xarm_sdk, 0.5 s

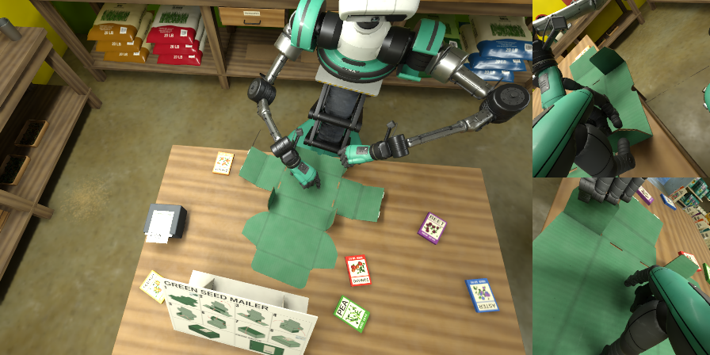R 536 -28 792, 1 0 -100, 16 99 0, 73, tips 15 -14 123, 15 106 123, 6 43 74, -10 40 66, -21 39 60. L 416 107 831, 2 -7 -100, -11 99 -7, 7, tips 18 -31 107, 18 -61 107, 7 -43 72, -10 -40 66, -21 -39 60. Base. Camera 975 16 1778, -36 -18 -91, -37 93 -4
right.set_servo_cartesian([536.2, -28.4, 792.1, 179.7, 0.5, 170.7])
right.set_gripper_position(649)
right.move_thumb(15.0, -13.7, 122.5)
right.move_index(15.1, 105.9, 123.3)
right.move_middle(6.1, 43.4, 74.4)
right.move_ring(-9.6, 40.1, 66.2)
right.move_little(-20.7, 38.7, 59.7)
left.set_servo_cartesian([416.3, 106.7, 831.3, -175.9, 0.4, -173.5])
left.set_gripper_position(58)
left.move_thumb(17.7, -30.6, 106.5)
left.move_index(18.4, -61.2, 107.5)
left.move_middle(6.5, -43.1, 72.5)
left.move_ring(-9.7, -40.3, 65.6)
left.move_little(-21.3, -39.2, 59.9)
base.move(0.0, 0.0, 0.0)

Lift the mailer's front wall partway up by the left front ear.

right.set_servo_cartesian([535.8, -29.8, 777.0, 180.5, -0.1, 170.7])
right.set_gripper_position(622)
right.move_thumb(14.9, -11.4, 123.3)
right.move_index(15.6, 105.0, 123.9)
right.move_middle(6.0, 43.4, 73.8)
right.move_ring(-9.6, 40.2, 65.9)
right.move_little(-21.3, 38.6, 59.7)
left.set_servo_cartesian([417.3, 105.8, 825.4, -176.0, 0.2, -173.6])
left.set_gripper_position(0)
left.move_thumb(18.2, -40.1, 102.5)
left.move_index(19.9, -52.3, 103.8)
left.move_middle(6.6, -43.6, 68.1)
left.move_ring(-9.7, -40.3, 63.1)
left.move_little(-20.9, -39.2, 57.4)
base.move(0.0, 0.2, 0.0)
